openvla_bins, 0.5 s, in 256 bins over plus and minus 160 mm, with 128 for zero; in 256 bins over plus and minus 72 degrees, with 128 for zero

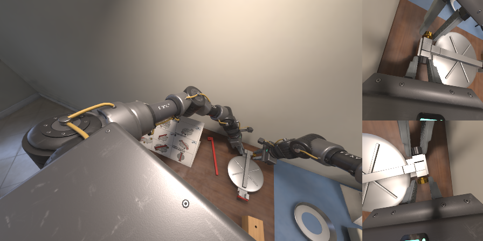R 446 209 718, -18 41 90, 41 -80 44, 30. L 373 184 747, 49 80 35, -41 57 -71, 25. Base. Camera 749, 0 -62 -78

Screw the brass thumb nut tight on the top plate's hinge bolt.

132 122 133 128 128 128 69 128 128 128 128 128 128 0 128 128 128
